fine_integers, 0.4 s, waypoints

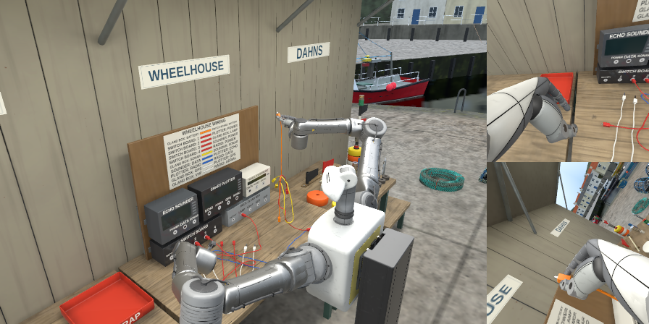R 637 -434 698, 98 -2 21, -2 -100 0, 1, tips 17 39 133, 17 63 135, 7 49 67, -11 47 60. L 495 347 252, 18 -39 -90, -91 -42 0, 18, tips 15 -27 134, 16 -76 136, 7 -47 80, -11 -43 71. Base. Camera -372 992 1168, 62 -69 -38, -75 -66 -3
63682,-43387,69790,19688,-242,24258,90,1667,3878,13344,1734,6287,13483,685,4889,6748,-1090,4669,5977,49477,34717,25189,24026,-15413,5353,1774,1480,-2746,13376,1607,-7573,13566,712,-4707,8016,-1101,-4327,7092,0,0,0

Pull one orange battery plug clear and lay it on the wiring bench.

63704,-43237,78046,19780,-81,24369,0,2262,7550,11407,2493,2639,11403,681,4896,6749,-1087,4626,6022,49546,34804,25153,24025,-15410,5367,1765,1465,-2757,13375,1621,-7593,13550,707,-4704,8022,-1102,-4326,7102,-12,0,0
